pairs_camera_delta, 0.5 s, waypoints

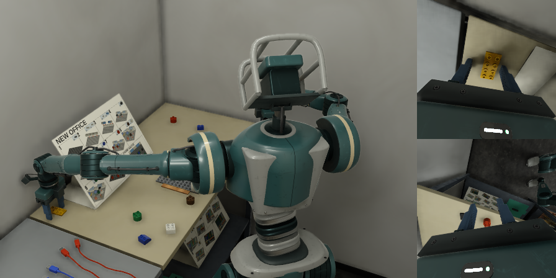R 244 -35 1963, 0 85 53, 17 52 -84, 46. L -562 262 1644, -1 85 53, 34 -49 80, 62. Base. Camera 1103, 1 -85 -52

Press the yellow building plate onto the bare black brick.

R: position x=+0 y=+0 z=+0 | L: position x=+0 y=+0 z=+0 grip=-49 | base forward=+0 left=+0 turn_left=+0.0
